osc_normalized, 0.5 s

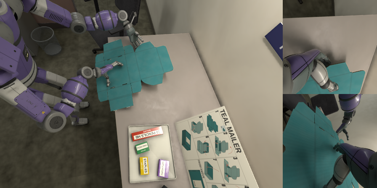R 457 -30 6, 57 -20 -80, 56 80 20, 96, tips 14 -37 105, 22 129 107, 4 130 108, -13 131 104. L 671 167 81, 50 -87 -5, -13 -13 98, 68, tips 15 -5 125, 21 -88 126, 4 -88 125, -12 -89 122. Base. Camera 480 -537 810, 15 40 -91, 98 -16 9

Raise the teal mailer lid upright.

[-0.008, -0.004, -0.017, -0.005, 0.188, -0.001, -1.00, 0.007, -0.001, -0.002, -0.002, 0.006, -0.001, 0.000, 0.000, 0.000, 0.000, 0.000, 0.000, -0.054, -0.281, 0.163, 0.111, -0.233, -0.260, -0.41, 0.000, 0.000, 0.000, 0.000, 0.000, 0.000, 0.000, 0.000, 0.000, 0.000, 0.000, 0.000, 0.000, 0.000, 0.000]
